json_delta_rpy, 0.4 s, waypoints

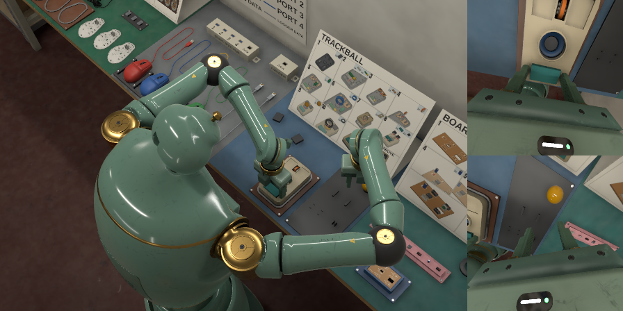R 518 -239 117, 1 -1 -100, 66 -75 1, 48. L 360 -48 54, 0 0 -100, 2 -100 0, 64. Base. Camera -178 -669 1551, 30 45 -84, 74 -67 -9

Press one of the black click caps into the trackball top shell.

{"right": {"position": {"x": -0.2, "y": 0.1, "z": -0.1}}, "left": {"position": {"x": 6.6, "y": 2.9, "z": 20.1}, "rotation": {"roll": 0.0, "pitch": 0.0, "yaw": -3.8}, "grip": 0.38}}
